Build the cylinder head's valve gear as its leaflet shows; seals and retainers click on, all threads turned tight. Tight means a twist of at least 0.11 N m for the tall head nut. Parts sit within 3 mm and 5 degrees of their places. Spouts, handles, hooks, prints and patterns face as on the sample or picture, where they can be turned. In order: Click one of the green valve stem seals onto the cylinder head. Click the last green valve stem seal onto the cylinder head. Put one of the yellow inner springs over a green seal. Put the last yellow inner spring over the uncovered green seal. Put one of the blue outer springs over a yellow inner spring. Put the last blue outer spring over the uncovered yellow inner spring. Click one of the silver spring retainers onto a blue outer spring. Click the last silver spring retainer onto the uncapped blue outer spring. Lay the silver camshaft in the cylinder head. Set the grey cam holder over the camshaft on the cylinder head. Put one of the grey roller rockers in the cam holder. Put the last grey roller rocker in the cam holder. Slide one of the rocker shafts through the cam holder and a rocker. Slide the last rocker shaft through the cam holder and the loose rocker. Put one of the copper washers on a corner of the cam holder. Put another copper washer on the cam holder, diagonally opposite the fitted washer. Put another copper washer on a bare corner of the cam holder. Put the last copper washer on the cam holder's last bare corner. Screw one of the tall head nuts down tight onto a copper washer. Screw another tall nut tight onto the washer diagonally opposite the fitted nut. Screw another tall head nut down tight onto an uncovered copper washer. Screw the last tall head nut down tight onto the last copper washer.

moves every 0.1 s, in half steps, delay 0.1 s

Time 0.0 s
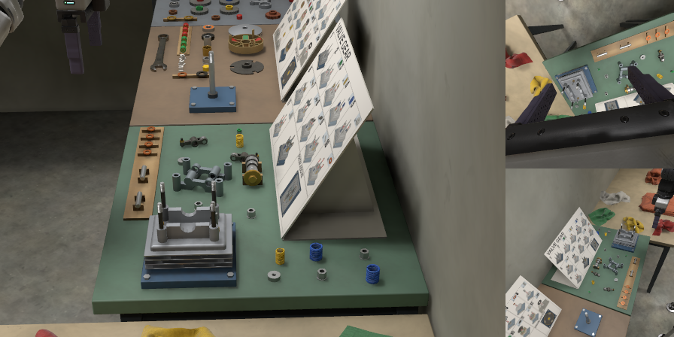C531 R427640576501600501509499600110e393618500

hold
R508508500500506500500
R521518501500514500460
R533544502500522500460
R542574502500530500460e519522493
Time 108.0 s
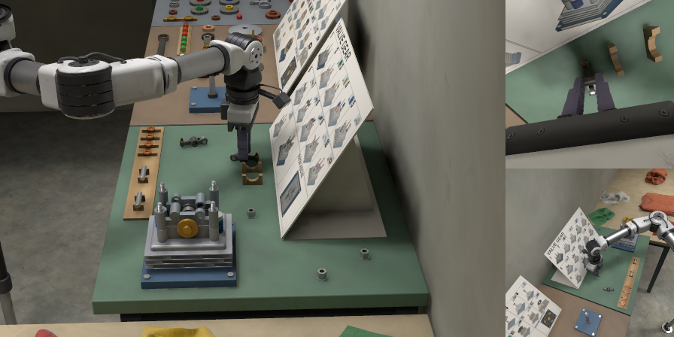C531 R493719629500600501483501401018e428651567

hold
R498476492
R497454480
R491436455500496500500
R487434431500494500500
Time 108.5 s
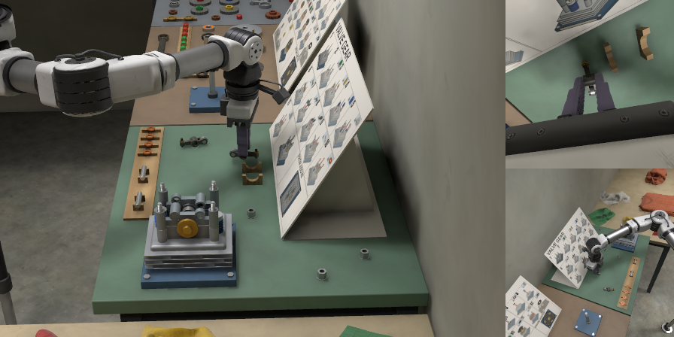C531 R492715628500600501483501401018e426649566

R482436414500494500500
R480442406500494500500e441484461
R480448404500494500500e441490463
R481450402498494500500
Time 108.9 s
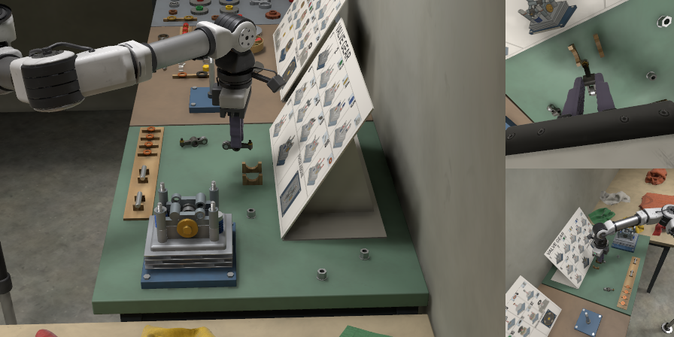C531 R489702611501600501488501401018e415644558

R481452400498494500500
R479456400500494502500
R478458398500494502500
R480460398500494500500
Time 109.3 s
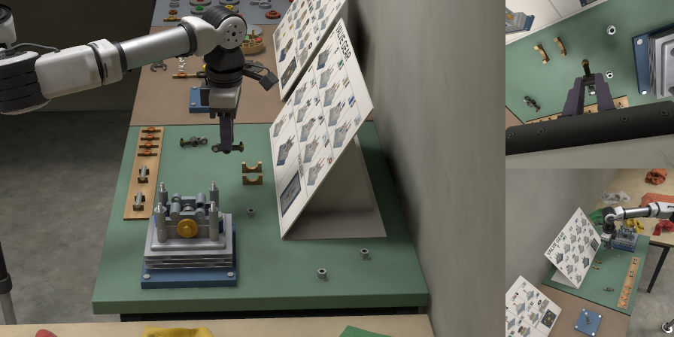C531 R484692590501600501492501400018e403641552

R480464398500494500500
R478468396500494500500
R479472394498494500500
R479480392498496500500
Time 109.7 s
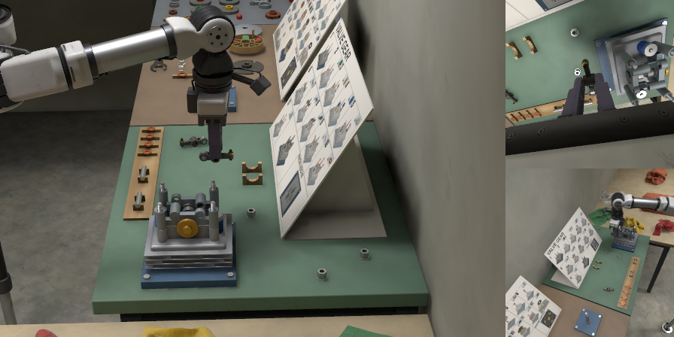C531 R480684569501600501497501400018e393640548

R480498396500496500500
R480516404500494500500
R486536436
R493544471498498500500
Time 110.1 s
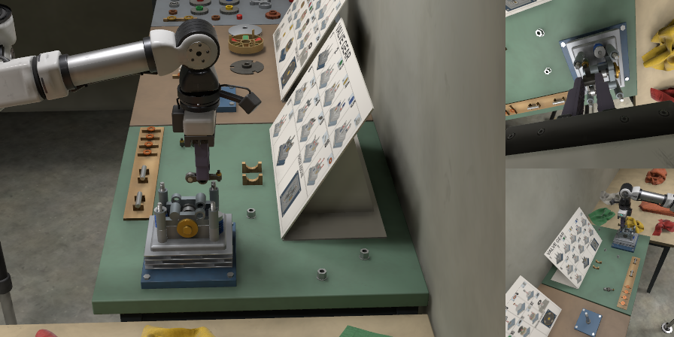C531 R476683547500600501501501400018e387642546

R499532494498498500500
R500512500
hold
hold
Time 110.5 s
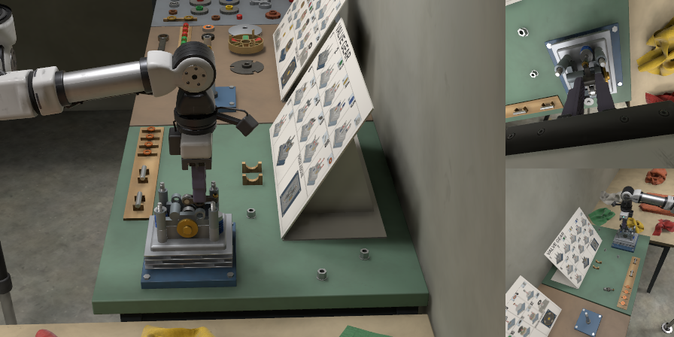C531 R475689543500600500502500400018e385645545

hold
R500502502
R502506501
R502508500
R500510500
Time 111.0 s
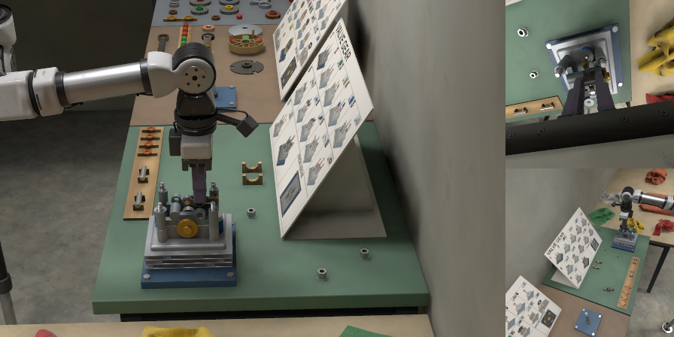C531 R475690543500600500502500400018e386645544

R498510500
R500510500
R500510500
R500512500
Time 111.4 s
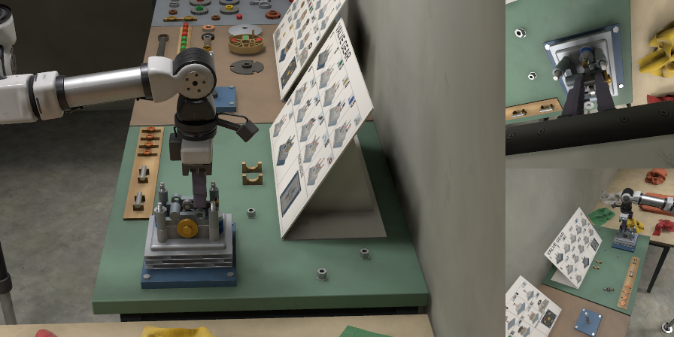C531 R475692543500600500502500400018e385646544

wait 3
R500500500500500500510
R500500500500500500506
hold
hold
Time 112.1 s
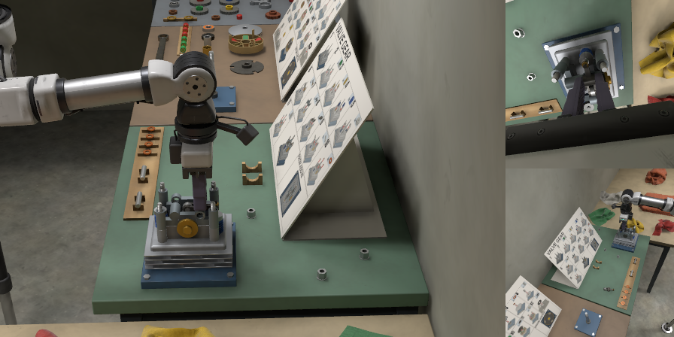C531 R475693543500600500502500400018e385647544

hold
hold
R500486500
R500462500
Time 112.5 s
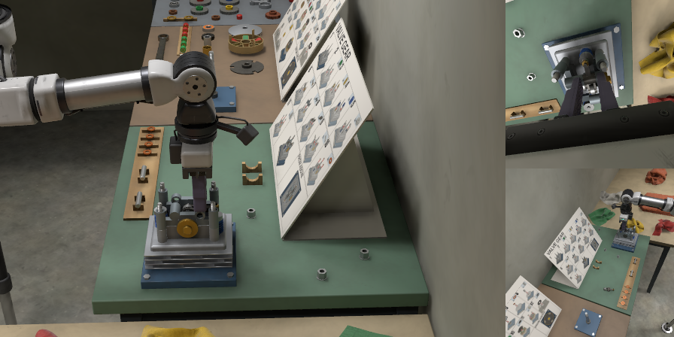C531 R475693543500600500502500400024e385647544

R499448521500498500509
R495452555500496500500
R493474588500494500500
R492496605500494500500
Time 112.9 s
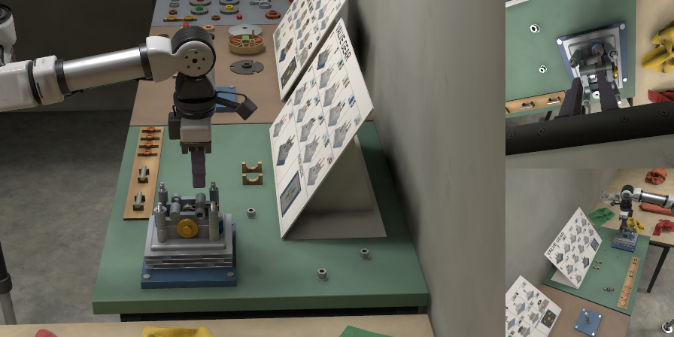C531 R474684550500600500504500400024e385642545

R489512612500492500500
R489520612502492500500
R489524612502492500500
R489526612502492500500e526506506
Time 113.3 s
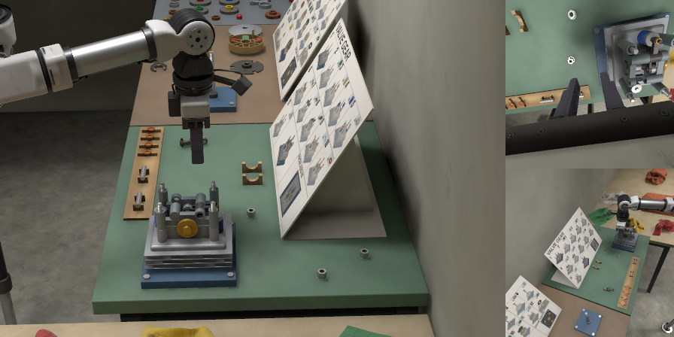C531 R472687574501600500509500400033e386641546

R489528610500492502500e535508508
R489530610500492502500
R491532610500494500500
R490534608502494500500
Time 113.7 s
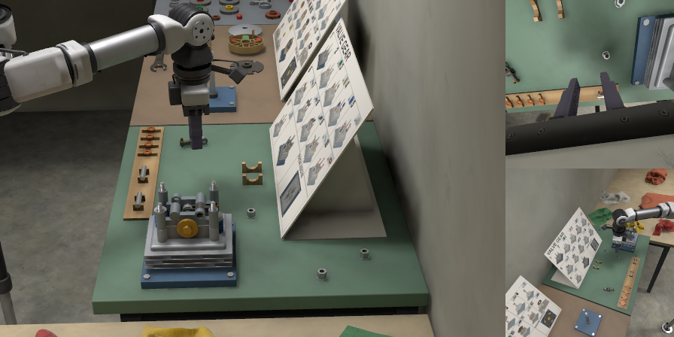C531 R470692594500600500514500401033e393641548

R490534608502492500500
R488536608502492500500
R490538606500492500500
R490540606500492500500
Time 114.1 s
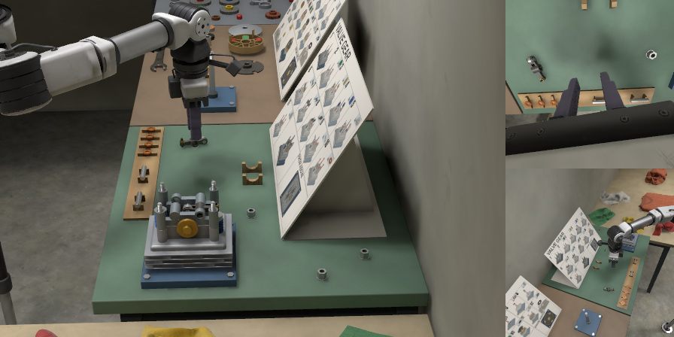C531 R468700620501600500520500402033e404642552

R491544603500492500500
R491548601502492500500
R492550584502494500500
R492548560500494500500
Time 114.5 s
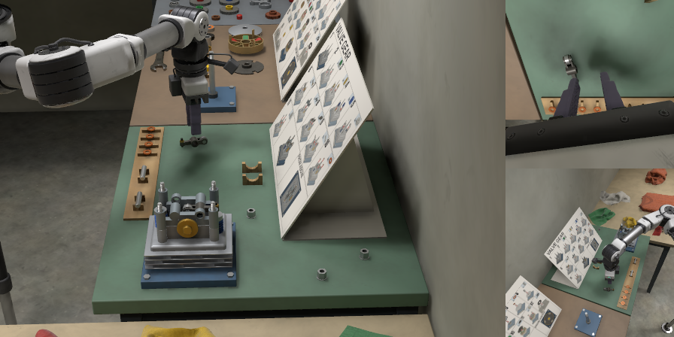C531 R466710641500600500526500403033e419643562

R496534534
R498516515
hold
hold
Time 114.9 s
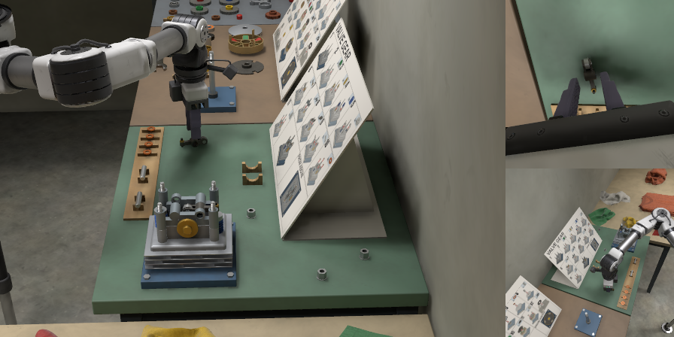C531 R465716647500600500527500404033e426646567

hold
R502514500
R501526498502500500467
R500520498
R500508498500500500500
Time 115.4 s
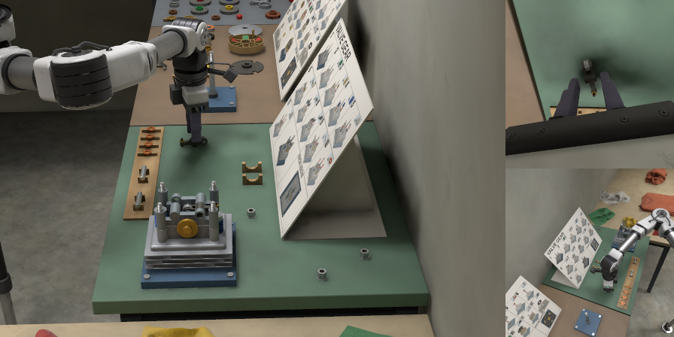C531 R465718647501600501528500404033e426647566

R500500500
hold
hold
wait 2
R500480485500502500500
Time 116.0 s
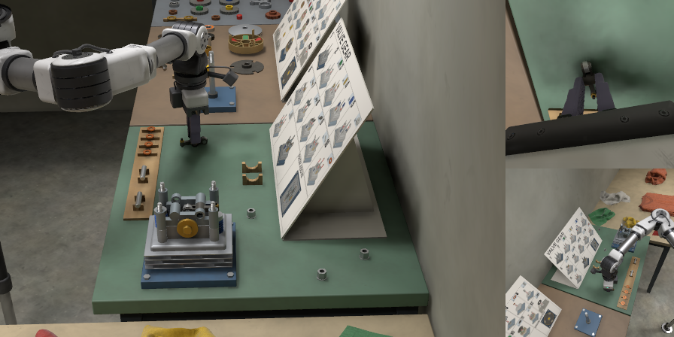C531 R465719647501600501528500404018e426648566

R499460465500504500500
R499446438500506500500
R498442418500506500500e435486455
R499444405500506500500e426488453
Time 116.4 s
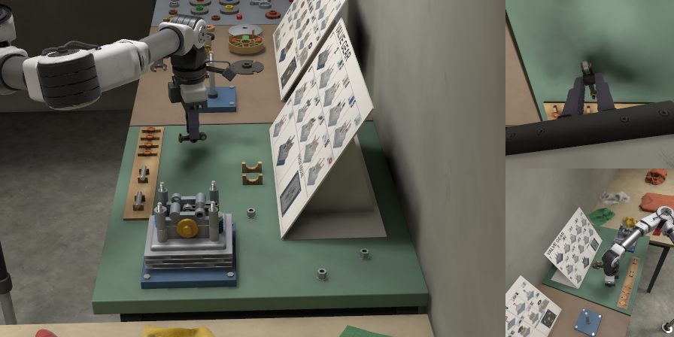C531 R465712640501600501525500403018e420644562

R500448401500508500500
R499452399498508500500
R499454399498508500500
R501456397500508500500
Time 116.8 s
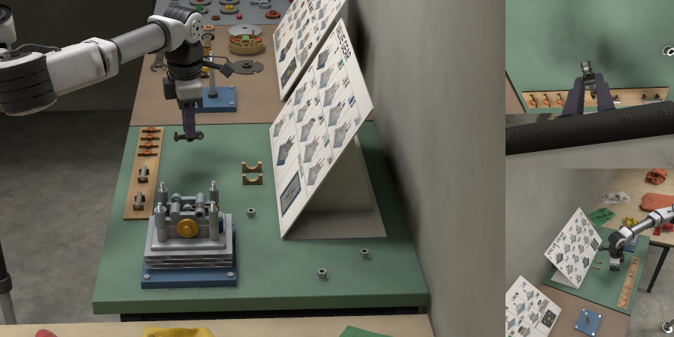C531 R465702623501600501521501402018e404642552

R501456397500508500500
R500458395500508500500
R498460395498506500500
R498462395498506500500
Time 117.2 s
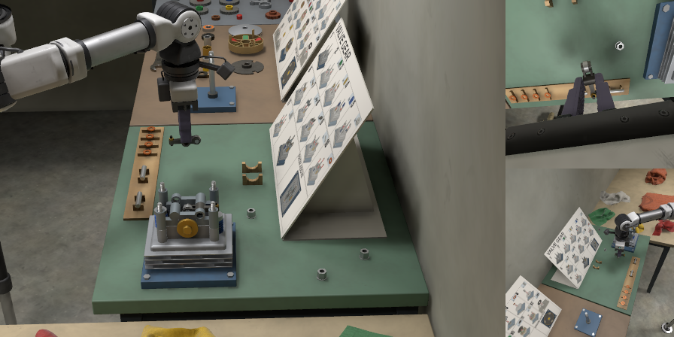C531 R465692598501600501515501401018e390640547

R500464395500508500500
R500466393500508500500
R500468393500508500500
R500470393498508500500
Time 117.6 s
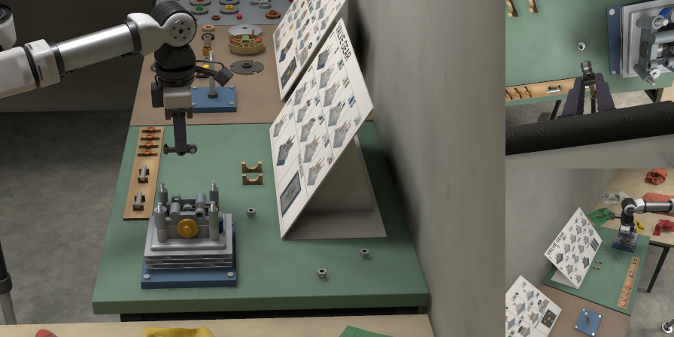C531 R464684576501600501509501400018e380640545

R500478393498508500500
R500500401498506500500
R499524416500506500500
R500544451
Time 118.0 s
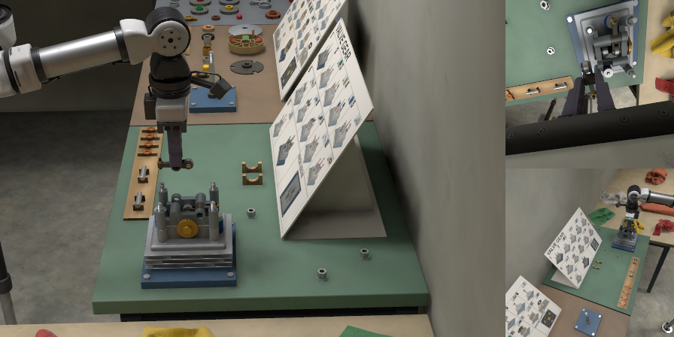C531 R464680554501600501504501400018e376640544

R500550484
R498534500
hold
R500500500
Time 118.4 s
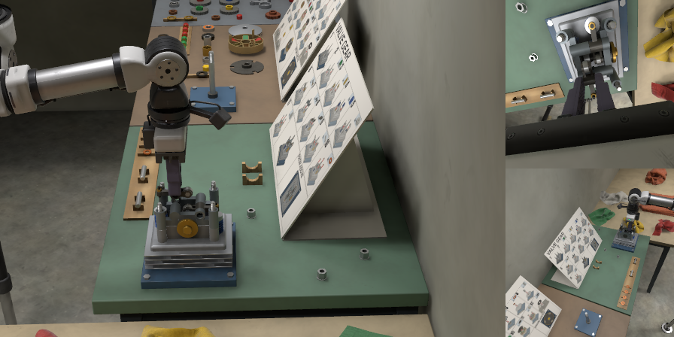C531 R464689547501600501503501400018e375645543

hold
hold
R500502502
R500504500
R500508500500502500500
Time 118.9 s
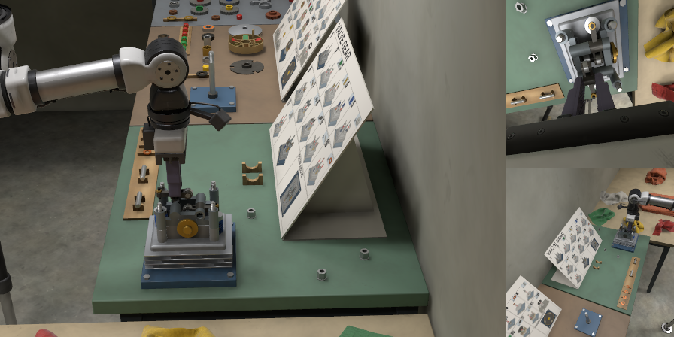C531 R464689548501600501503501400018e375645543

R500508500
R498508500
R500508500
R500508500
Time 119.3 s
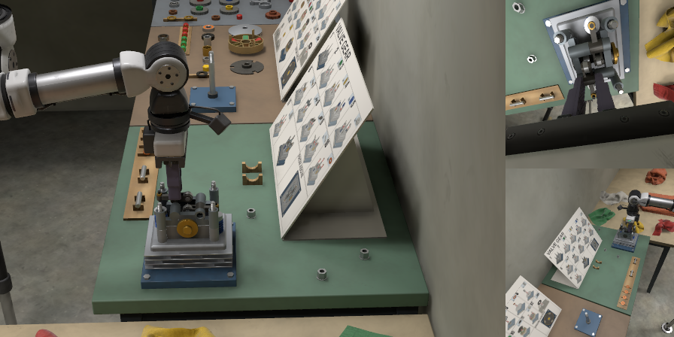C531 R464691547501600501502501400018e375646542

R500508500
R500508500
R500508500
hold
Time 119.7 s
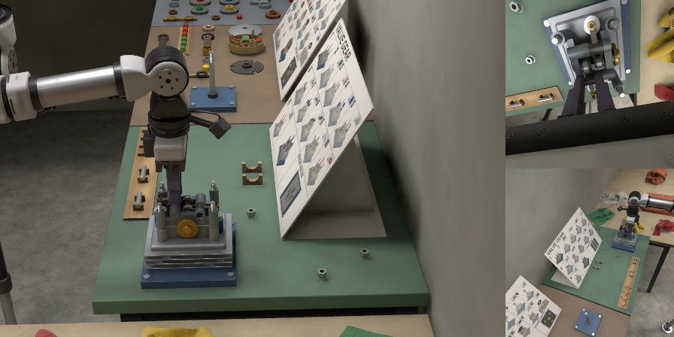C531 R464693547501600501502501400018e374646542

R500502500
hold
hold
R500500500500500500510
R500500500500500500506
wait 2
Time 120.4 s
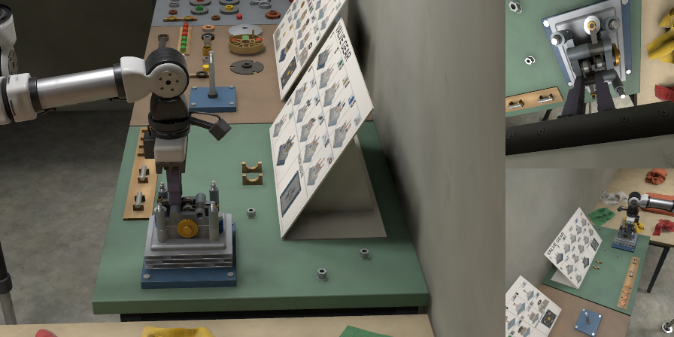C531 R464693547501600501502501400018e374647542

hold
hold
hold
hold
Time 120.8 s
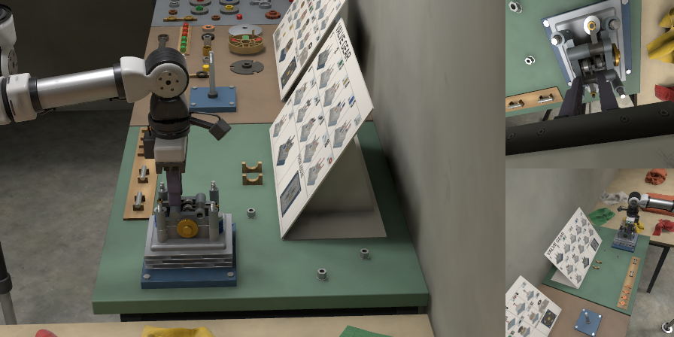C531 R464693547501600501502501400024e374647542

R500490502500492500500
R499470502500478500500
R493450514500464500492
R484438533500450500500
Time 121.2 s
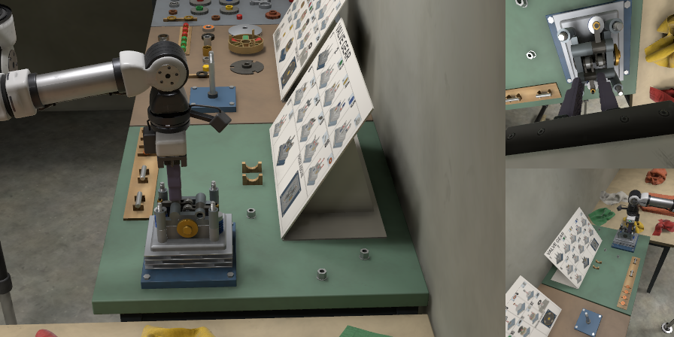C531 R464691548501600501509501400024e374646542

R472452554498442500500e488492501
R462486569498440500500e476508496
R458520577500438500500e470504497
R459538576502438501500e469496500
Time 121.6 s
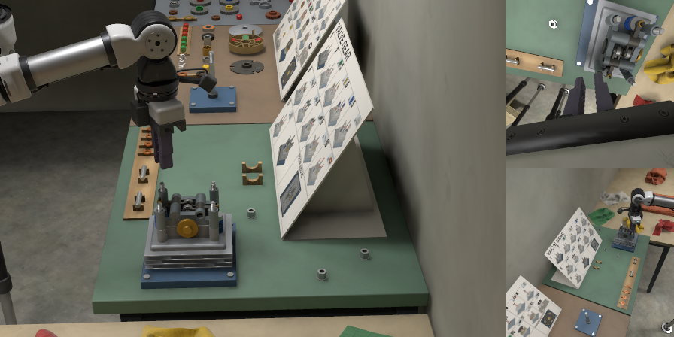C531 R458683560501600500551499414016e372644543

R460550572500438502500e476510496
R464558569500438502500
R465564565502438500500
R466566562502438500500
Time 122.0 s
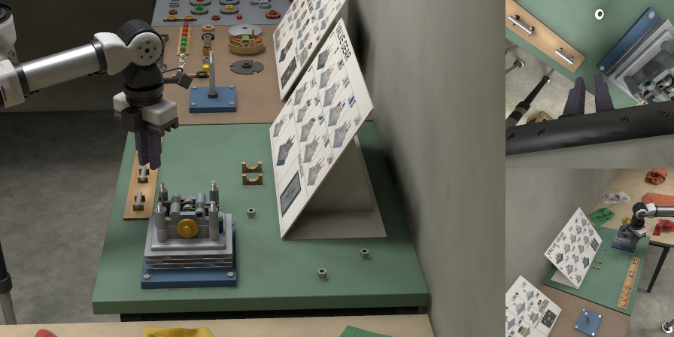C531 R450693575500600499584499445016e367646542

R469568557502440500500
R472572552500440502500
R477568541500446500500
R486556528500458500500
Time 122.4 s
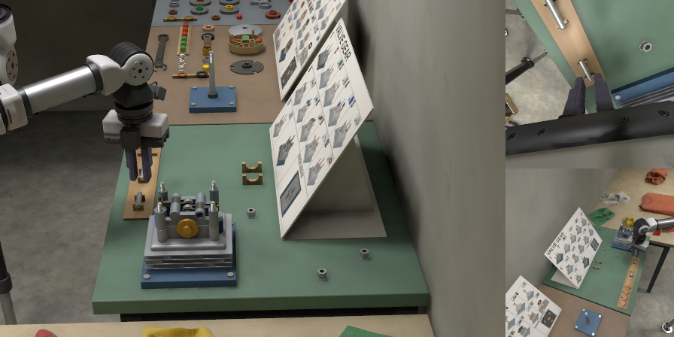C531 R444708586500600500599500486016e366656540

R493538514500474500500
R499518504500488500500
hold
hold
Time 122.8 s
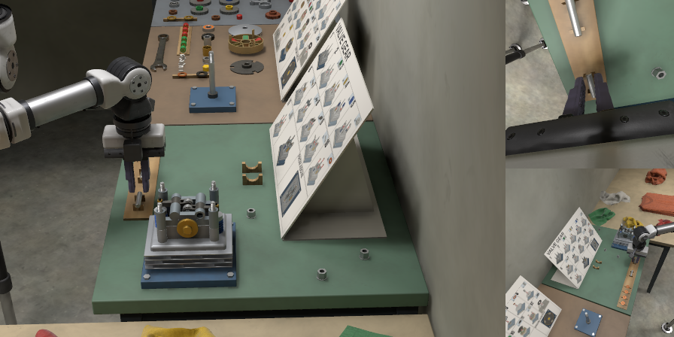C531 R442715589501600500600499502016e367661539

R500510506
R499522513500502500485
R499518511
hold
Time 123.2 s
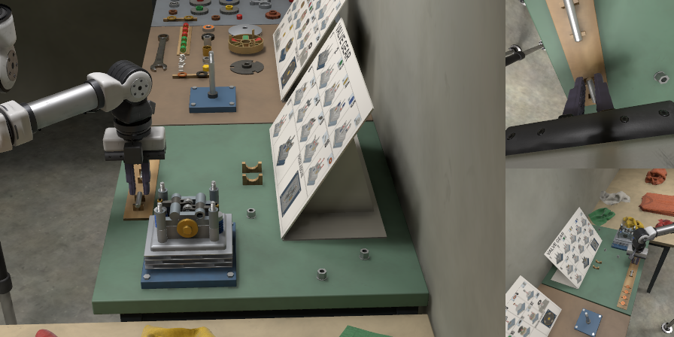C531 R442717590501600500600499502016e367662539

hold
hold
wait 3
R507478494
R513452484
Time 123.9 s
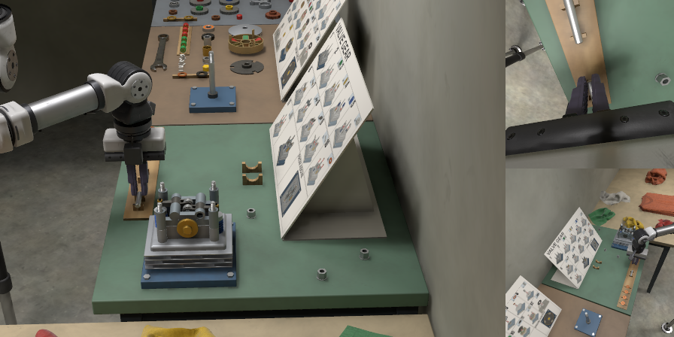C531 R442718590501600500600499502008e367663539

R524430471
R535418458
R544416447
R551420442
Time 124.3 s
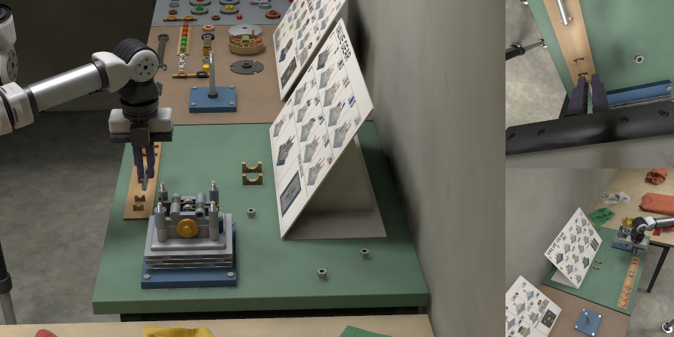C531 R448702583501600500600499502008e369656540

R555428439e526448512
R556438434e522440515
R552470437e525468510
R544506447e526498504
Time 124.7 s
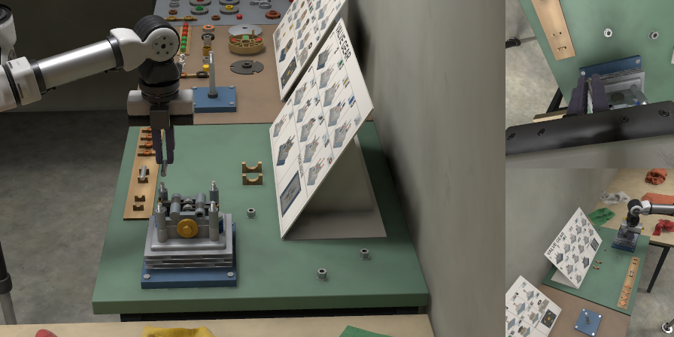C531 R458689572500600500600500502008e374646542

R527538468
R510548489
R500534500
hold
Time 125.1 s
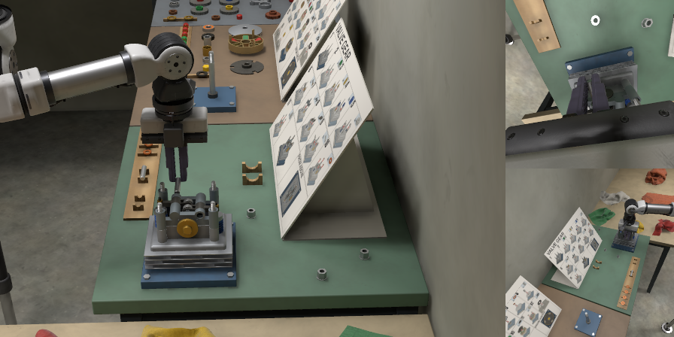C531 R464694565501600500600499502008e377648542

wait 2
R500500498
R500500492
R501500487
R501500487
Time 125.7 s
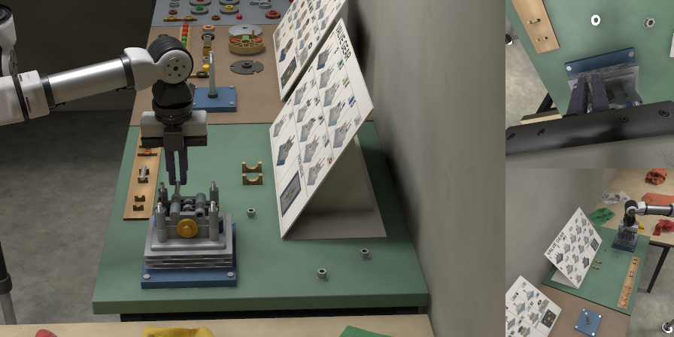C531 R464696564501600500600499502008e377649542

R499500488
R499500488
R500500484
R500500485
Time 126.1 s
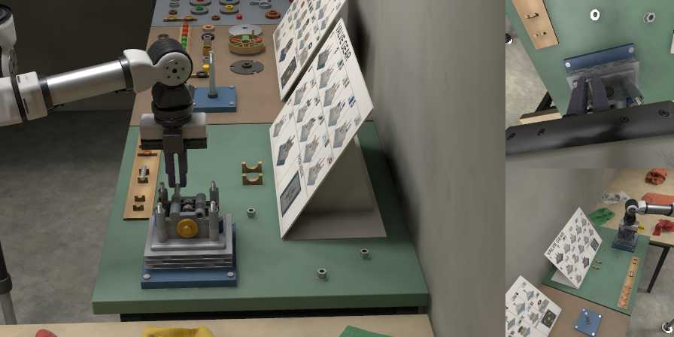C531 R464696563501600500600499502008e376649542

R500500485
R500500485
R500500484
R502500483
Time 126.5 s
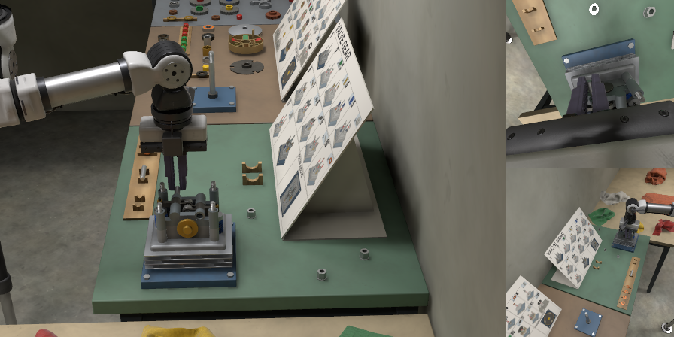C531 R464696560501600501600499502008e376649542

R501500487
hold
R501500496
hold
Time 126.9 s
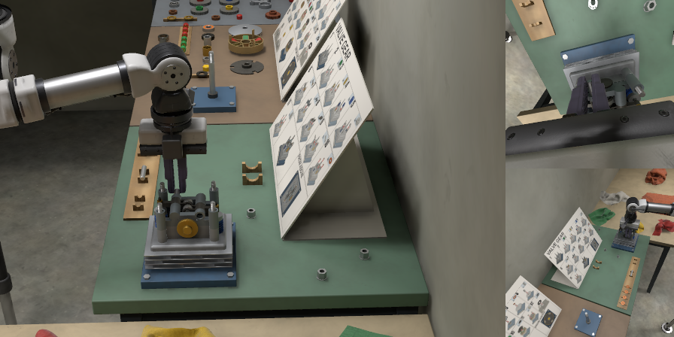C531 R464696558501600501600499502008e375649542

hold
R500500500500500500500
hold
hold
hold
R500500500500500500510
R500500500500500500505
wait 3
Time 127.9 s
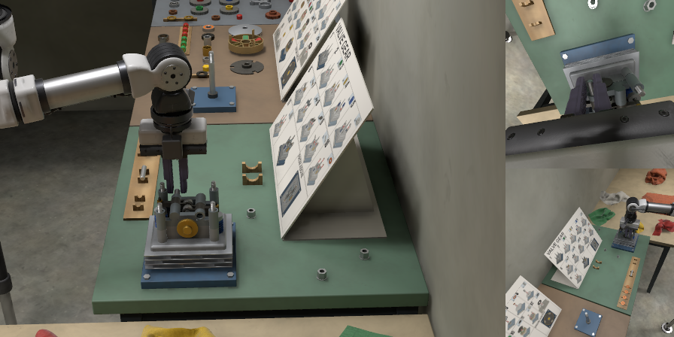C531 R464696558501600501600499502012e375649542

hold
R499500504
R500502516498500500500
R501502520
R501502514
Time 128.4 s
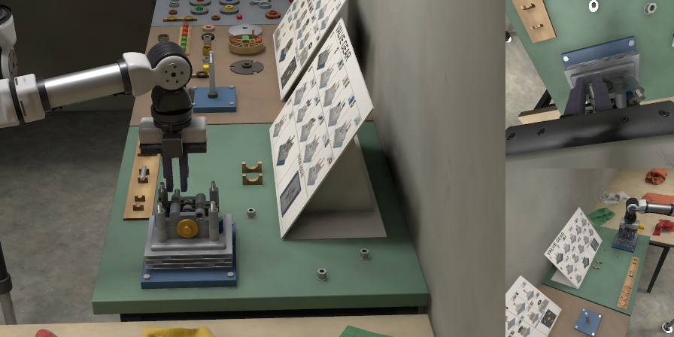C531 R464696559501600500600499502013e376649542

R500500506
hold
hold
R500500498500500500494
hold
